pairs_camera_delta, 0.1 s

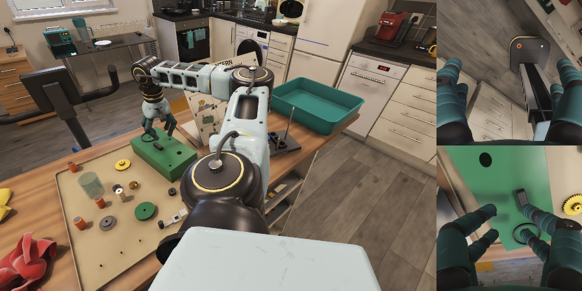R -201 -49 722, -3 72 70, -88 32 -36, 29, tips 19 -23 131, 19 22 131, -19 23 131, -19 -23 131. L -303 395 -22, 0 75 66, 12 -65 75, 112, tips 19 66 131, 19 -66 131, -19 -66 131, -19 66 131. Base. Head -83 41. Camera 565, 0 -75 -66

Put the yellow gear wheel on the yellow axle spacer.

R: position x=-81 y=+24 z=-7 rotation rx=-1.1 ry=-11.7 rz=-11.0 grip=-1 thumb thumb_x=+0 thumb_y=+0 thumb_z=+0 index index_x=+0 index_y=+1 index_z=+0 middle middle_x=+0 middle_y=+0 middle_z=+0 ring ring_x=+0 ring_y=+0 ring_z=+0 | L: position x=+0 y=+0 z=+0 | base forward=+0 left=+0 turn_left=+0.0
